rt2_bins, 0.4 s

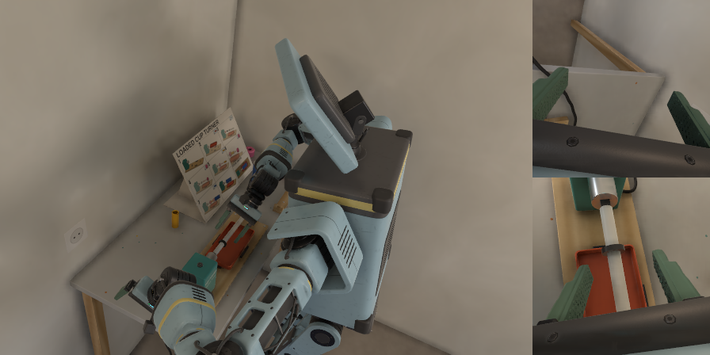R 319 7 124, 26 63 -73, 94 0 34, 67. L 380 399 149, 55 2 -83, 83 11 55, 110. Base. Camera -65 911 1135, 24 -76 -61, -90 -40 14

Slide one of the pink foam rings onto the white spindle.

0 140 77 179 122 125 131 98 128 128 128 128 128 128 0 128 128 128
